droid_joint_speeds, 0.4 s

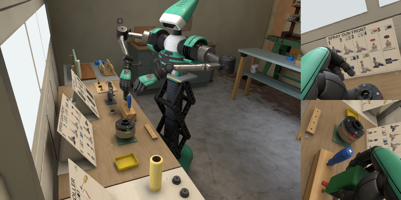R joints 105 47 -121 121 -119 34 -147, 411 -51 209, 9 -3 -100, 57 82 2, 36, tips 18 22 124, 21 72 126, 4 73 126, -14 71 121, -28 67 109. L joints 85 81 -90 121 59 -31 57, 504 225 321, 26 -38 -89, -95 5 -31, 13, tips 15 -27 124, 15 -67 126, 7 -43 74, -10 -41 66, -22 -39 60. Torso joints 415. Base. Camera 1141 1169 832, -55 -71 -45, -80 60 3

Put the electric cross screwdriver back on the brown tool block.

[-0.10, -0.03, -0.01, -0.04, -0.15, -0.03, 0.08, 0.78, 0.000, 0.000, 0.000, 0.000, 0.000, 0.000, 0.000, 0.000, 0.000, 0.000, 0.000, 0.000, 0.000, 0.000, 0.000, 0.00, 0.00, 0.00, 0.00, 0.00, 0.00, 0.00, 0.87, 0.000, 0.000, 0.000, 0.000, 0.000, 0.000, 0.000, 0.000, 0.000, 0.000, 0.000, 0.000, 0.000, 0.000, 0.000, 0.001, 0.000, 0.000, 0.000]
